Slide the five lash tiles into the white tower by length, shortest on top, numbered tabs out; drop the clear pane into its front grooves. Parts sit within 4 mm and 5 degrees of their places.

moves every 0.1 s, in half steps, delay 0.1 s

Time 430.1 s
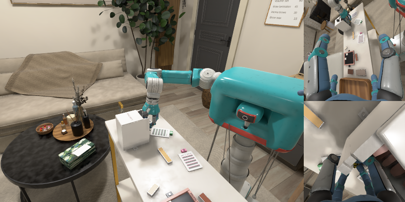C528 R497631427489599494453500588017t500484622i509500622m500515623r486500623e504594501 L608561344433561542556504583126t500573623i573500623m500427623r427500623e686587312

R501502498t500498500i502500500m500502500r498500500
Rt500497500i503500500m500503500r497500500
R498502499501500498500t500496499i503500499m500503499r497500499
R498500499500500500500t500494500i512500500m500506499r492500499
R502496501499500504500t500496501m500505500r493500500
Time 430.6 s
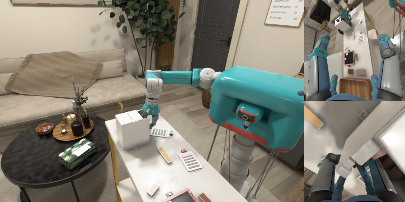C528 R497631426490599494453500588026t500480622i513500622m500519623r482500623e504595500 L608561344433561542556504583126t500573623i573500623m500427623r427500623e686587312

R507492504495500509500t500498501
R518492510488500519500r498500501
R527496515482500532500
R533506521475500547500
R535514521473500552500
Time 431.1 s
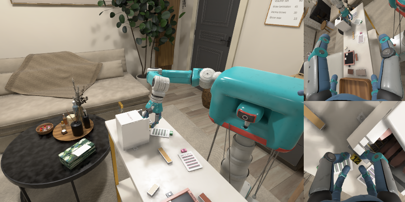C528 R501629428471594483453501588034t500477623i523500623m500524623r476500623e506593509 L608561344433561542556504583126t500573623i573500623m500427623r427500623e686587312

R527512515481500536500
R513510506491500516500
R506510502496500507500
R506508502498500508500
R505508504498500508500
